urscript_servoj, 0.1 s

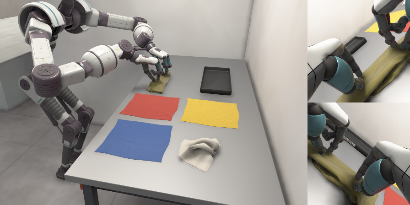R joints 85 53 -66 125 28 -64 58, 716 -110 915, 29 9 -95, 92 27 30, 0, tips 21 45 153, 24 71 155, 8 54 93. L joints 103 45 -86 119 26 -60 69, 741 27 906, 29 -11 -95, -89 33 -31, 0, tips 21 -45 153, 25 -71 155, 8 -54 93. Torso joints 405. Base. Camera 1040 -1446 1435, -22 87 -44, 97 24 0
servoj([1.4922, 0.9190, -1.1462, 2.1826, 0.4808, -1.1176, 1.0104]) # right
rq_move(255) # right
set_thumb([0.021, 0.045, 0.153]) # right
set_index([0.024, 0.071, 0.155]) # right
set_middle([0.008, 0.054, 0.093]) # right
servoj([1.7940, 0.7857, -1.5095, 2.0806, 0.4552, -1.0418, 1.1961]) # left
rq_move(255) # left
set_thumb([0.021, -0.045, 0.153]) # left
set_index([0.025, -0.071, 0.155]) # left
set_middle([0.008, -0.054, 0.093]) # left
set_torso([0.405])
set_base([0.000, 0.000, 0.0000])

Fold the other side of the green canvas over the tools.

servoj([1.4876, 0.9191, -1.1473, 2.1819, 0.4754, -1.1148, 1.0119]) # right
set_thumb([0.022, 0.044, 0.153]) # right
servoj([1.7935, 0.7863, -1.5135, 2.0832, 0.4508, -1.0419, 1.2008]) # left
rq_move(254) # left
set_index([0.024, -0.071, 0.155]) # left
set_base([0.000, 0.000, 0.0001])
